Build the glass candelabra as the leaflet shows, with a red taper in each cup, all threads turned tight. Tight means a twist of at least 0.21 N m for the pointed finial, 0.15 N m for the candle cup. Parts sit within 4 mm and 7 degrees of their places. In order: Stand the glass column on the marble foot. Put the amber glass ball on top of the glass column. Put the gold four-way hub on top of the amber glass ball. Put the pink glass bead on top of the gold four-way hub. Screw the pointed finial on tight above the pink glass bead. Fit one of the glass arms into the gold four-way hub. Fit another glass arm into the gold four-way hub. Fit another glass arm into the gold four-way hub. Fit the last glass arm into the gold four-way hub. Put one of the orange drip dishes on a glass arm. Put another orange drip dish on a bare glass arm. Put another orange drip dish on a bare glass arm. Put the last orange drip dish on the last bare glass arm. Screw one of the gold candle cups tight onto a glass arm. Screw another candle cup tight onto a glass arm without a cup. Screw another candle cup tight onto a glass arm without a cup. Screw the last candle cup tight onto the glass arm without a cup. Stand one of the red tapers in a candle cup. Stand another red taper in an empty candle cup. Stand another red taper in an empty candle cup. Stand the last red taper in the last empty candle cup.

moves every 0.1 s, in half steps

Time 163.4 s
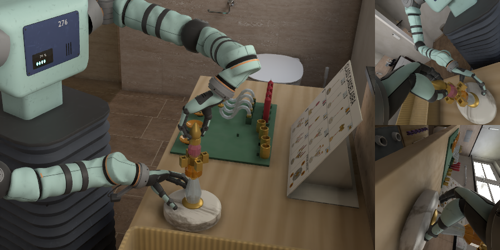C529 R499695509574558468545492589079t503494603i513587604m503585605e398651464 L507644505499600499597502526019t514477604i521446605m506444605e508607577

L498496501501526497500t500496499i500502499m500502499
Lt500501500i500499500m500499500
L499496503502502499500t500501500i500498500m501498500
Lt500501500i500498500m500498500
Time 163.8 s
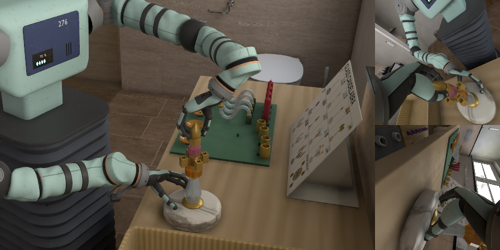C529 R499695509574558468545492589079t503494603i513587604m503585605e398651464 L507644505499600500598501518024t514480605i521444605m506442605e507606573

L500498500t500501500i500497500m500498500
Lt500505500i500494500m500494500
Lt499510500i500491501m500491500
Li499492500
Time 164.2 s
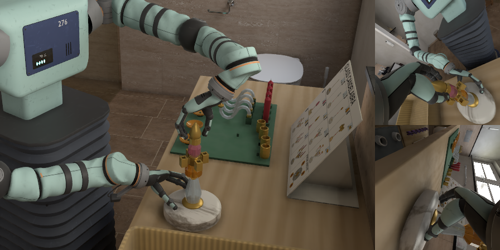C529 R499695509574558468545492589079t503495603i513587604m503585605e398651464 L507644505499600500598500518038t513486605i521436606m506435605e506605573

Lt499505500
hold
Li500499500
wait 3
L501498502500486500500
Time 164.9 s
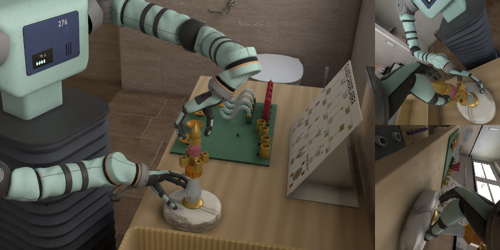C529 R499695509574558468545492589079t503495603i513587604m503585605e398651464 L507644505500600500598500519044t513489605i520433605m506433605e506605573

L501498502498468501500
L501498502500438500500
L501498502500412500500
L501498502500402500500
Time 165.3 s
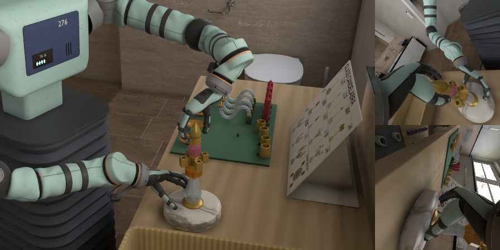C529 R499695509574558467545493589079t503494603i513587604m503585605e398651464 L507644505500600501575499566044t513489605i520433605m506433605e511609585

L499498503498400501500
L498498501498398501500
L499498498498398501500
L499498498498400501500
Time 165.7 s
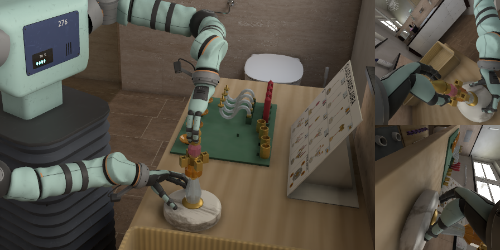C529 R499695509574558468545492589079t503494603i513587604m503585605e398651464 L507644505500600501507499600044t513489605i520433605m506433605e514607599

L497498499500400500500e504478503
L499498498500398500500
L499498498500398500500
L499498498500400500500
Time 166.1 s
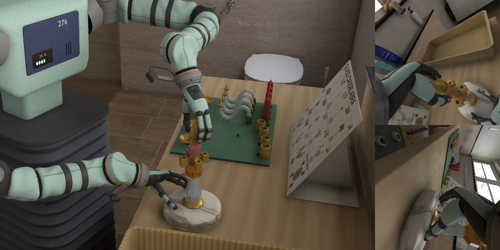C529 R499695509574558468545492589079t503494603i513587604m503585605e398651464 L507644505498600500436499577044t513489605i520433605m506433605e515601596

L501498497502400499500t500497500i500503500m500503500
L502498499502398499500t500495500i500505500m500505500
L500496500503402496500t500495500i500505500m500505500
L500496500503418496500t500495500i500505500m500505500
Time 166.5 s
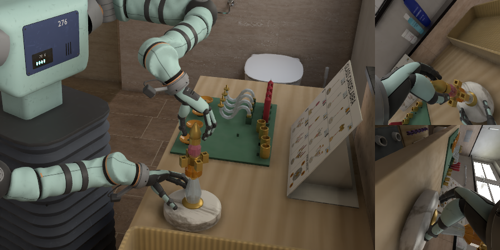C529 R499695509574558468545492589079t503494603i513587604m503585605e398651464 L507644504499600499401499514035t513485605i520438605m506437605e511593580

L500496500504438498500t500495500i500505500m500505500
L501496502502466499500t500496500i500505500m500505500
L501498502502490499500t500496500i500505500m500505500
L501498502t500495500i500505500m500505500
